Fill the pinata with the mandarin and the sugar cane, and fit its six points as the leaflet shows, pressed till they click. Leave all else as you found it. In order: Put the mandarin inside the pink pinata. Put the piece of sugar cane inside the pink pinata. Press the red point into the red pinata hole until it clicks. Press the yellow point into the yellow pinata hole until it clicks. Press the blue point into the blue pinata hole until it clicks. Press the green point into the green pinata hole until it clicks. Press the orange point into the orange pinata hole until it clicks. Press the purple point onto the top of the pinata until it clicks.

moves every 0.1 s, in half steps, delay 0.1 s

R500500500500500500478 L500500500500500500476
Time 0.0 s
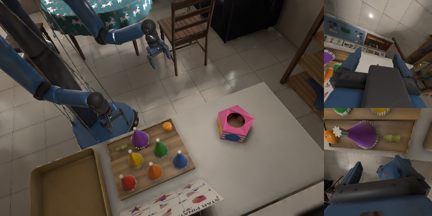C558 R422742375520598496418514444094e336693403 L481720461519598490582490556094e399690493

R482500501497500499500 L492504507502508496500
R454500501490502499500 L480510514506520490500
R427500501483502498500 L471516521509530483500
R408500500477502497500 L467516526510540478500
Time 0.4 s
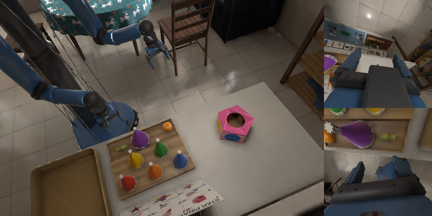C558 R416742374520598491418512444074e331694405 L479722463523597491587484547087e396691495

R396502500475502496500 L465518527511546475500
R393502499473502497500 L467520526513548474500
R396502500476502498500 L467520523513546474500
R402502501483502498500 L467520523513544474500
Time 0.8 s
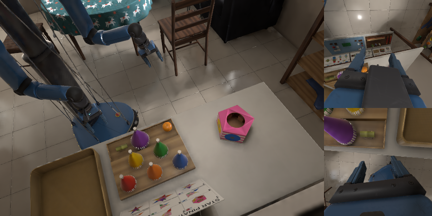C558 R390742374523593471417502444072e301692415 L470727469539591489592462508070e375694502

R413502501490500499500 L469518522510538478500
R430502503496500500500 L472516519507530484500
R455502503 L482512513506518490500
L494504506
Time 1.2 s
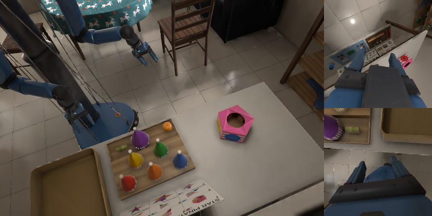C558 R375742375523591466417500444072e288687420 L464730473547587484586451486070e364694506

R500500500
hold
hold
hold
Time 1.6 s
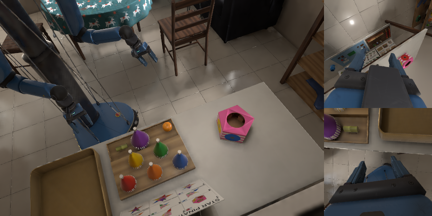C558 R375742375523591466417500444072e286686421 L465730473548586484585450485070e362694507

hold
L498500501
hold
L500500500
hold
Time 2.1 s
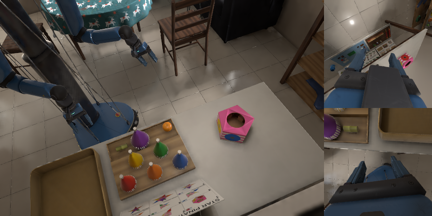C558 R375742375523591466417500444072e286686421 L464730473548586484585450485070e362694507

hold
hold
B502503498
B505508495
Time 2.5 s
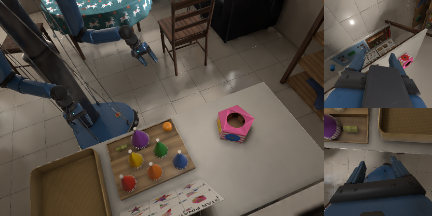C558 R375742375523591466417500444072e286686421 L464730473548587484585450485070e362694507

B509513491
B513518488
B516523484
B520528481
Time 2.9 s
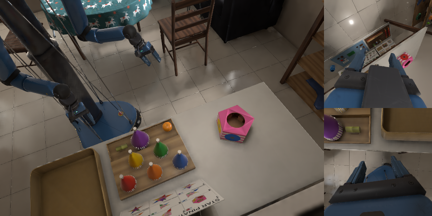C558 R379742377522591466416500446072e290686425 L471730473547586483585450482070e368694509

B523532478
B526535475
B528539472
B531543470
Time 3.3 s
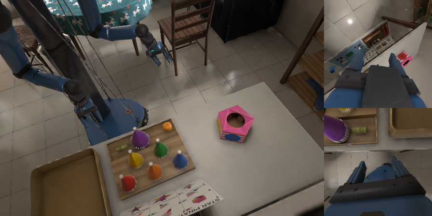C558 R388742381519591464412500453072e303686435 L488730470546586480583450476070e386694514

B534547468
B536549466
B538552463
B540554462
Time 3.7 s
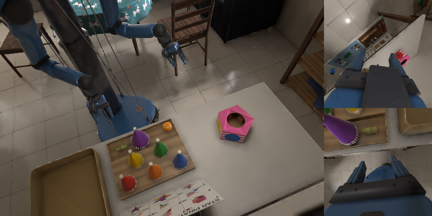C558 R405742387515591462407500463072e329686452 L514730464543586474580450467070e421694519

B542556461
B542556460
B543557459
B543558459
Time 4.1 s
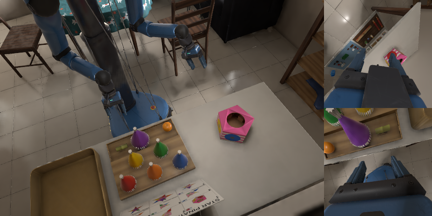C558 R421742391511591461404500473072e349686461 L538730455540587470576450458070e447694520

B543559459
B542558459
B542557460
B541556461
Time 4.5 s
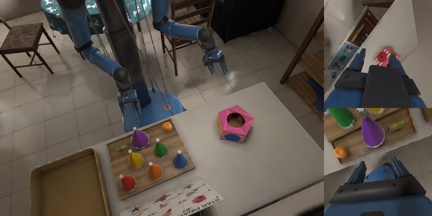C558 R440742393506591460401500486072e377686472 L564730442536587465570450449070e482694518

B540554462
B538552463
B537549465
B534546468
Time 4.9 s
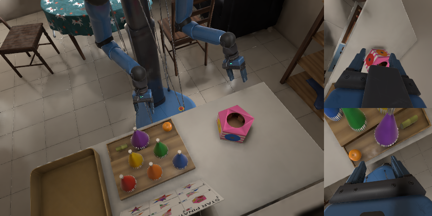C558 R458742392501591459400500497072e405686479 L587730427532587461564450441070e514694512

B531543470
B528540472
B526536475
B523532478
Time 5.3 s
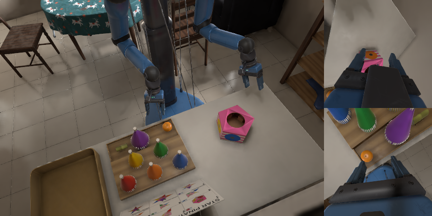C558 R472742391497591459400500506072e427686481 L603730414528587459558450436070e540694504

B520528481
B517523484
B513518487
B509513491
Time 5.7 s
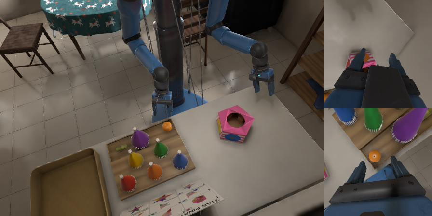C558 R480742389495591460401500512072e442686482 L613730404526587457555450433070e556694498

B505508494
hold
hold
hold
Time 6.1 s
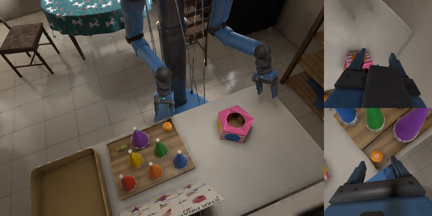C558 R482742388495591460401500513072e447686482 L615730402525587457554450432070e560694496

hold
hold
hold
R503520499500498500500
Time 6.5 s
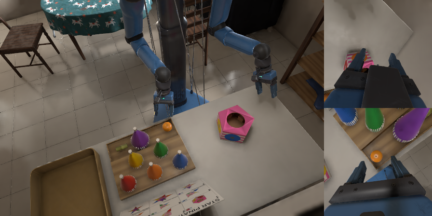C558 R482742388495591460401500513072e446686482 L614730402525587457553450432070e560694496

R503540499500496500500
R503546499500494500500
R503546497500494500500
R503538497500496500500
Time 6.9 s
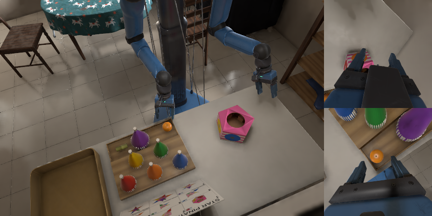C558 R482751388496591460400500510072e447687481 L614730402525587457553450432070e560694496

R503526499
R502512501
hold
hold
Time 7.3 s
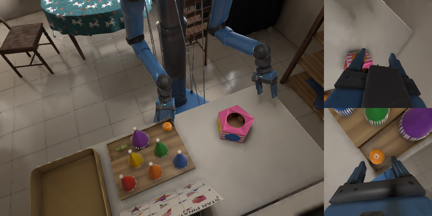C558 R483755388496591460400500509072e447687480 L614730402525587457553450432070e560694496

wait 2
R501522490500498500500
R504542482
R503546480
R502540482
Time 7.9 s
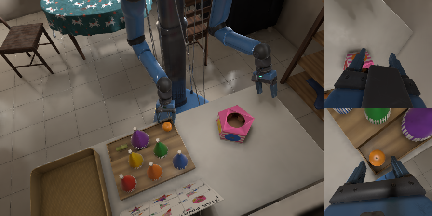C558 R483760386497591460400500508072e449688478 L614730402525586457553450432070e560694496

R501532485
R499524489
R498512493
hold
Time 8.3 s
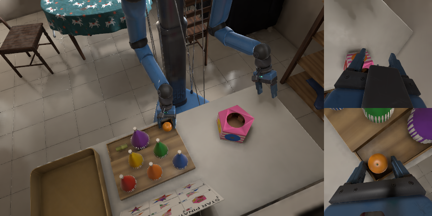C558 R483768382497591460400500508072e452690475 L614730402525587457553450432070e560694496

R499500502
hold
hold
hold
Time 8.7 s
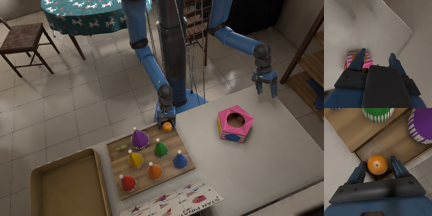C558 R483768382497591460400500508072e452690474 L614730402525587457553450432070e560694496

R500500500500500500495
hold
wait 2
R500498500500500500495
hold
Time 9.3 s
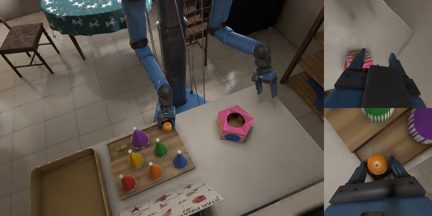C558 R483768382497591460400500508062e452690474 L614730402525587457553450432070e560694496

R500500500500500500495
hold
R500500500500500500495
hold
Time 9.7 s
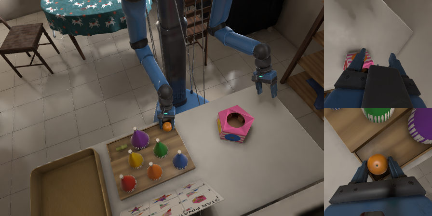C558 R483768382497591460400500508053e452690474 L614730402525587457553450432070e560694496

R500500500500500500495
hold
R500500500500500500495
R500500500500500500505
R500484500500500500505
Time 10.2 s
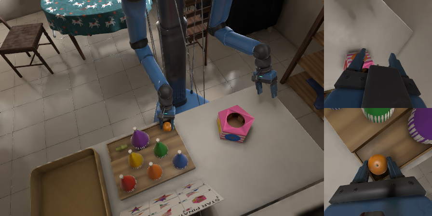C558 R483768382497591460400500508051e452690474 L614730402525587457553450432070e560694496

R502458501
R513430500502500501505
R527412502504498499500
R547406503509496499500
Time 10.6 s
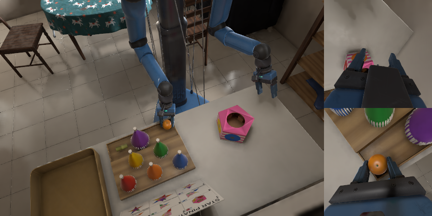C558 R484760382497592460400500508050e451689475 L614730402525587457553450432070e560694496

R570408500511496497500
R589418498513496498500
R604434497513496498500
R613448495513496498500
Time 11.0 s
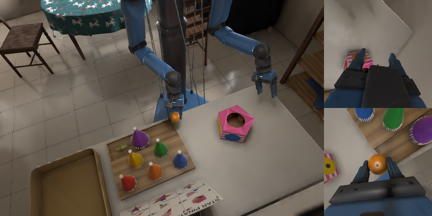C558 R498740383499594467400500505050e452692466 L614730402525586457553450432070e560694496

R620460495515496499500
R623470497515496499500
R626478495515494499500
R624488495515494501500
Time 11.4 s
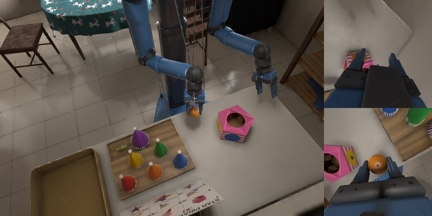C558 R524731382500597476400500502050e466694448 L614730402525587457553450432070e560694496

R625496493513496500500
R625504493511496499500
R621510492509496499500
R608514492
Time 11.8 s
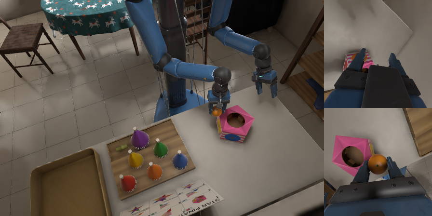C558 R551730381499599486400499499050e487690434 L614730402525587457553450432070e560694496

R593518493
R571518494
R546518494
R524514497501500498500
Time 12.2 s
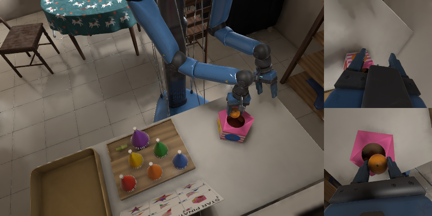C558 R571734380500599488400499498050e503683427 L614730402525587457554450432070e560694496

R509506499
hold
hold
R499524497500500500507
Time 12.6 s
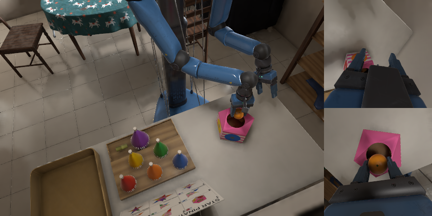C558 R575736379500599488400500498050e505681426 L614730402525587457553450432070e560694496

R498550493
R499564491
R501566492
R500566494
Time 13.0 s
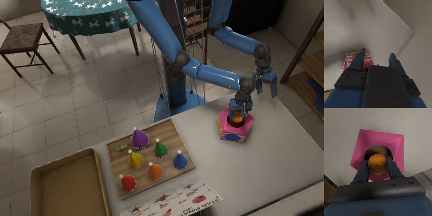C558 R575745378500599489400500498051e506681425 L614730402525587457553450432070e560694496

R500564494
R500558494
R500548494
R500538494
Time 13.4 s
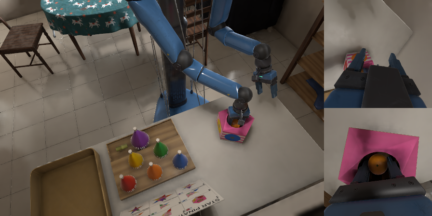C558 R575760376500599489400500498051e509678423 L614730402525587457553450432070e560694496

R499528496
R501514498
hold
hold
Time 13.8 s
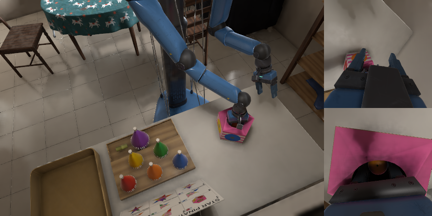C558 R575766375500599489400500498051e512676420 L614730402525587457553450432070e560694496

hold
hold
hold
R500500500500500500510
R500500500500500500505
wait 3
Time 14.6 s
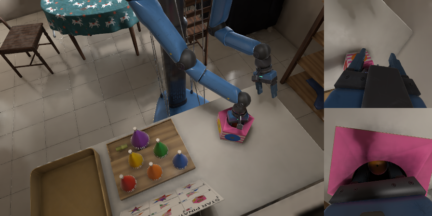C558 R575766375500599488400500498051e512676420 L614730402525587457553450432070e560694496

hold
R499484502
R498458506
R499430510
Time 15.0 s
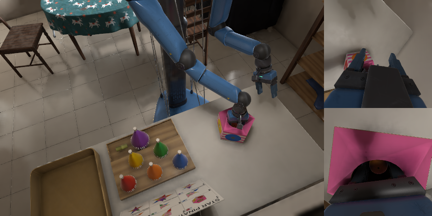C558 R575764376500599488400500498056e510678422 L614730402525587457554450432070e560694496

R498408512
R476406509
R437424504
R406444498500502500500
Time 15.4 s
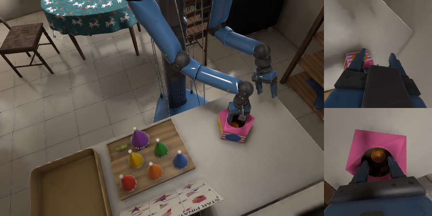C558 R573747377501599488400501498056e504682425 L614730402525587457554450432070e560694496

R391456493500508500500
R383462491497516501500
R381466490497522501500
R381470490497528501500
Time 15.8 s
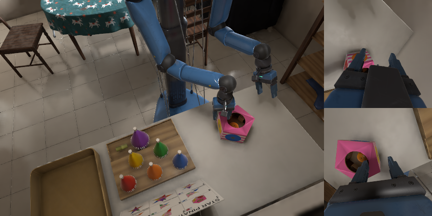C558 R550736376501599487400501504056e487690432 L614730402525587457553450432070e560694496

R381474490496532501500
R379476489496534501500
R378476487496536501500
R378478487496536501500
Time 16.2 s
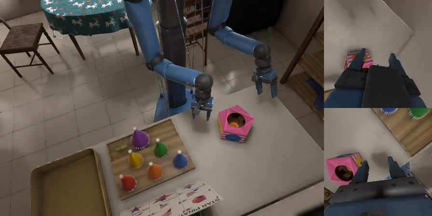C558 R525730374498599484403503526056e473693440 L614730402525587457554450432070e560694496

R378482487495536503500
R376486486497538503500
R375490484497538503500
R375492484499536504500
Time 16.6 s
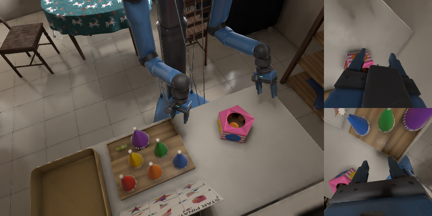C558 R498725371494598482414504551056e466694447 L614730402525586457553450432070e560694496

R375496484498536506500
R375502484498536506500
R375508482501536504500
R376514480501536503500
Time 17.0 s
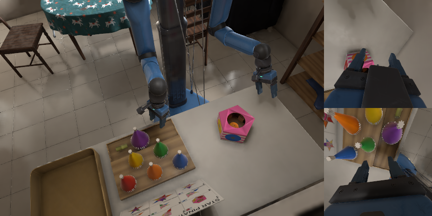C558 R471725367487598484431503572056e464694450 L614730402525587457553450432070e560694496

R379522479501534503500
R382534480501530504500
R387546479501528504500
R398562479501524503500
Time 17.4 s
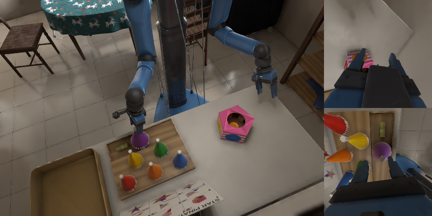C558 R445729362483598489451502587056e464694445 L614730402525587457553450432070e560694496

R410576479502514501500
R429580480
R450578486499502502500
R469566492
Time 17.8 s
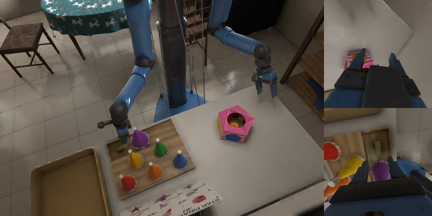C558 R426745358482598492461500592056e461694438 L614730402525587457553450432070e560694496

R482548496
R491528497
R496512499
hold
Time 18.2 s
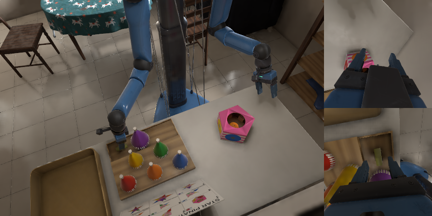C558 R421756356481598492462500592056e460693436 L614730402525587457553450432070e560694496

hold
R498522499500502500495
R495544496500504500500
R493546496
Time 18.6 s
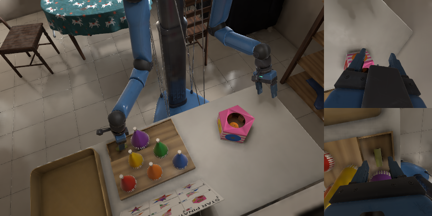C558 R421758356481598492462500593056e460693435 L614730402525587457553450432070e560694496

R492540497
R494532498500500500495
R496524499
R497512501
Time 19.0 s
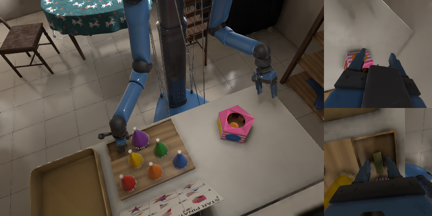C558 R419767355481598493463500593046e458693433 L614730402525587457553450432070e560694496

hold
R500500500
hold
R500498500500500500495
hold
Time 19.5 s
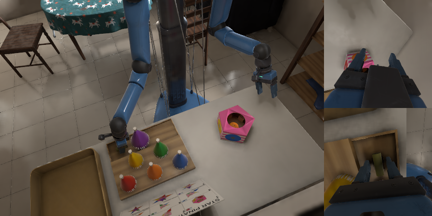C558 R419769355481598493463500593046e458693432 L614730402525587457553450432070e560694496

R500500500
hold
R500500500500500500495
R500500500500500500495
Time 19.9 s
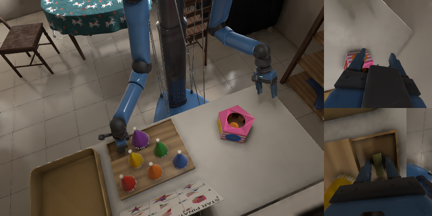C558 R419769355481598493463500593039e458693432 L614730402525587457553450432070e560694496

R500500500500500500495
R500498500500500500495
R500498500500500500495
R500500500500500500495
